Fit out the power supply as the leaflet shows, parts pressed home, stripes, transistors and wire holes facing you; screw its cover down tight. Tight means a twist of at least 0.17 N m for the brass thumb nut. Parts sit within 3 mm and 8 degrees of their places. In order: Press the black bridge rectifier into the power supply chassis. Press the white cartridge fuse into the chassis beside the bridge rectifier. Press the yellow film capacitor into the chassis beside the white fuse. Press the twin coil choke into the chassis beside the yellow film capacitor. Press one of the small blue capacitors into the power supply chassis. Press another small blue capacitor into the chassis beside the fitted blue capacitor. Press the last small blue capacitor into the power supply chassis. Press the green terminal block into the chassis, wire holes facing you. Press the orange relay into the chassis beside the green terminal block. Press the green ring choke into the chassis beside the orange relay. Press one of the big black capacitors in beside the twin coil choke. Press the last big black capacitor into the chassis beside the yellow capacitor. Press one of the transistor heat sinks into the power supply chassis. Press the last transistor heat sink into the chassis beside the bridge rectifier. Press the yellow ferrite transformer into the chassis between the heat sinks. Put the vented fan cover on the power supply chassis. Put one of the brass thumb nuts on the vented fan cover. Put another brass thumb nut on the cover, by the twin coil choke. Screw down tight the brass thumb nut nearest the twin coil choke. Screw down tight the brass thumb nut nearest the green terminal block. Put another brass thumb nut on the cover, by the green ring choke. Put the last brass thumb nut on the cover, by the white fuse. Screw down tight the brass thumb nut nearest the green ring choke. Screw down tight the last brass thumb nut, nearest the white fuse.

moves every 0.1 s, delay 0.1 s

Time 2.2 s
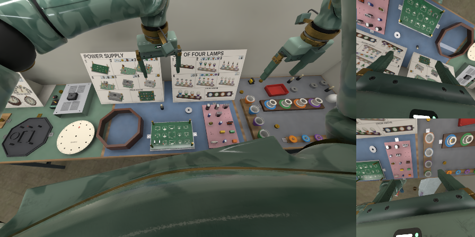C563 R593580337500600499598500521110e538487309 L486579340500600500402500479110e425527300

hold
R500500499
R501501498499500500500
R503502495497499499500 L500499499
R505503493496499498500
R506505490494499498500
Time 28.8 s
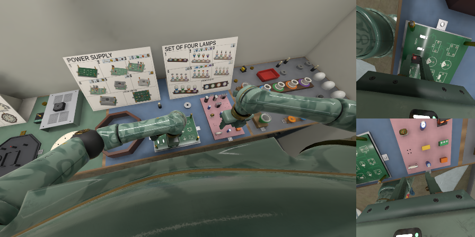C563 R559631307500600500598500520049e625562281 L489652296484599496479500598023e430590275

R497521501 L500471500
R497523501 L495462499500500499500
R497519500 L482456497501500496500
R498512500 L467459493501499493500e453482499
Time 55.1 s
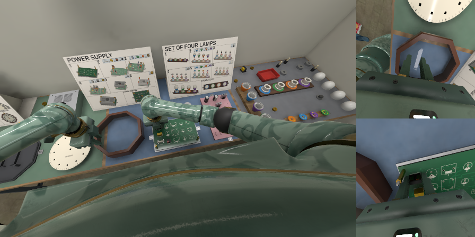C563 R474654315500600500598500521032e543592297 L412630290500600500478500598023e369561233

R500496500
R500488500
R501476500
R501463500
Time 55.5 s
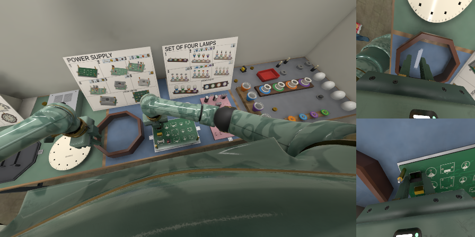C563 R474651315500600500598500521032e544591298 L412631290500600500478500598023e369561233

R507458499
R524465498
R543478498500500499500
R555491497
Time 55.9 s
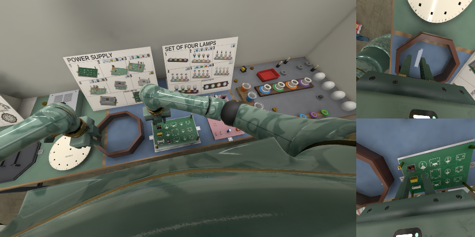C563 R480636315499600500598500521032e549588303 L412631290500600500478500598023e370561233

R561500496500500499495
R562504496
R563504496e560498486
R563504496e559496481
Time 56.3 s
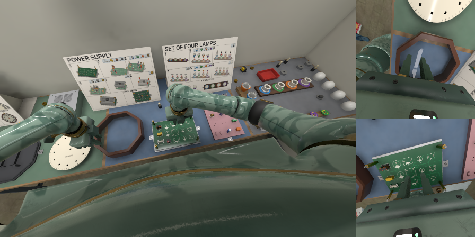C563 R505635314500600501598500521027e573588302 L412631290500600500478500598023e369561233

R563504496e558491478
R563504496e557486476
R564504496
R563504496
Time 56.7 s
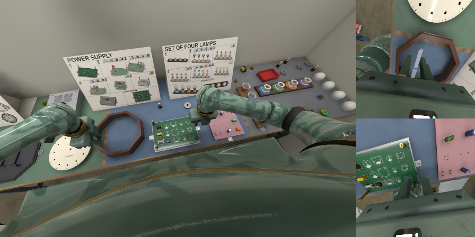C563 R530636312500600500598500521027e597585294 L412631290500600500478500598023e369561233

R562504496
R561505496
R557508496
R549513497
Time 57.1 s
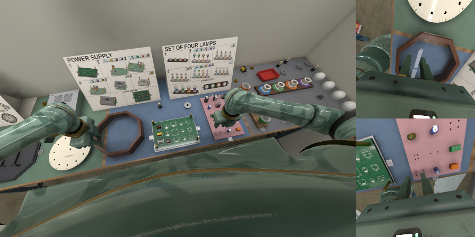C563 R556639311500600500598500521027e618572282 L412631290500600500478500598023e369561233

R538516498
R526515499
R515510499
R507504499
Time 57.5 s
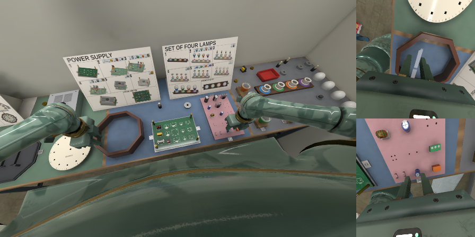C563 R570645310500600500598500521027e627563275 L412631290500600500478500598023e369561233

R502501499
hold
hold
R500504500
R499510500
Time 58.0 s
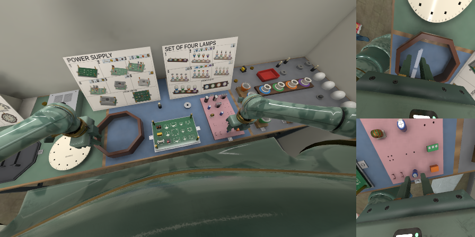C563 R571645310500600500598500521027e628562275 L412631290500600500478500598023e369561233

R499516500
R499519500
R499516500
R499511499500499500480
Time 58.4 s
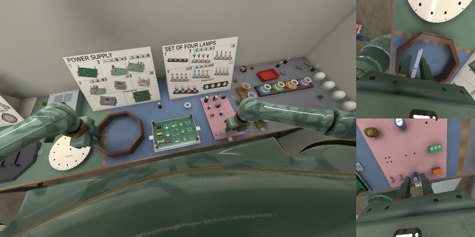C563 R571651310500600500598500521027e626566275 L412631290500600500478500598023e369561233

R500506500
hold
hold
R500502500
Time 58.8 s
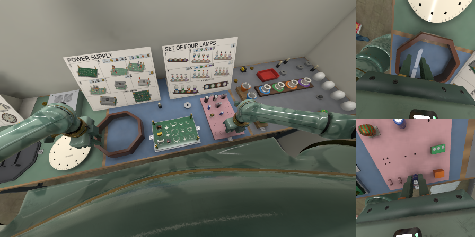C563 R571654310500600500598500522015e625567275 L412631290500600500478500598023e370561233

R500497499
R500490499
R500479500
R498469501
R487462502
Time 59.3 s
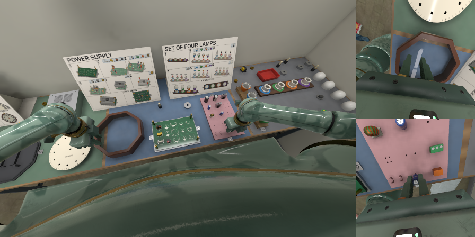C563 R571649310500600500598500522015e626565275 L412630290500600500478500598023e369561233

R474459505
R457472508
R445489510
R438499511
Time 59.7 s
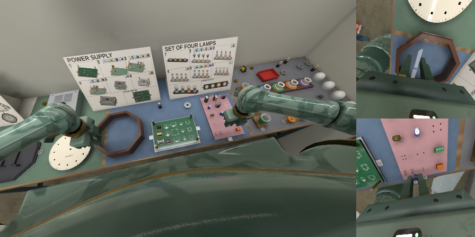C563 R561635312500600500598500521015e624565280 L412630290500600500478500598023e369561233

R437500512
R437500512
R438500512
R440504511e445520521
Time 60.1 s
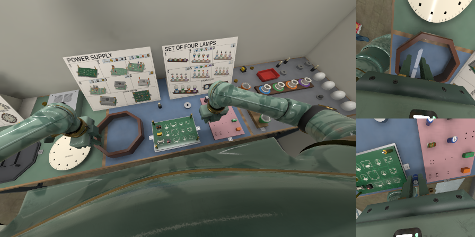C563 R535635317501600499598499521015e603581293 L412630290500600500478500598023e369561233

R443509510e446519514
R453518508
R465525506
R477523504
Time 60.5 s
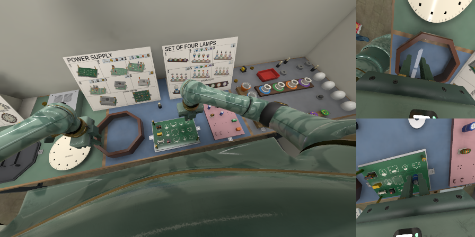C563 R512639321501600499598499521015e581588300 L412631290500600500478500598023e370561233

R486517502
R494509501
hold
hold
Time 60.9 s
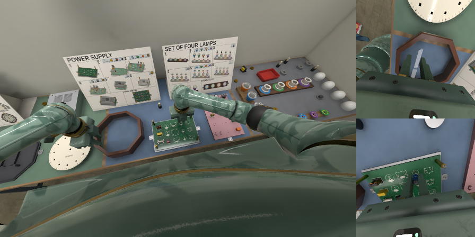C563 R505647322501600500598499522015e573591299 L412630290500600500478500598023e369561233

hold
hold
R501503500
R501507499
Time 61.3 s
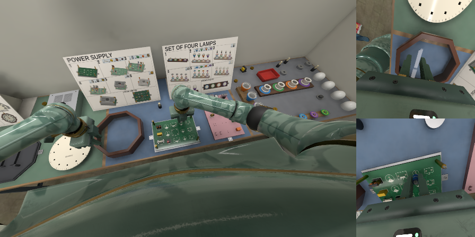C563 R505647322500600500598500522015e573591299 L412630290500600500478500598023e369561233

R501509499
R500509499500501501500
R500509499
R500507499
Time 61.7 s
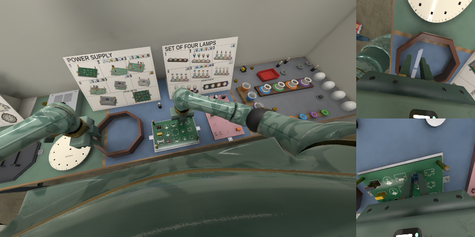C563 R505651322500600500598500521015e573592298 L412630290500600500478500598023e369561233

R501506500
R501507500
R501508500
R501508499
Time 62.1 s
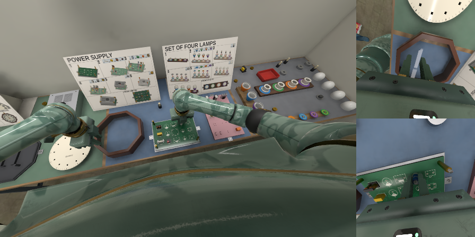C563 R505652322499600500598501521015e573593297 L412630290500600500478500598023e369561234

R501504499
R501501499
R501500499
hold
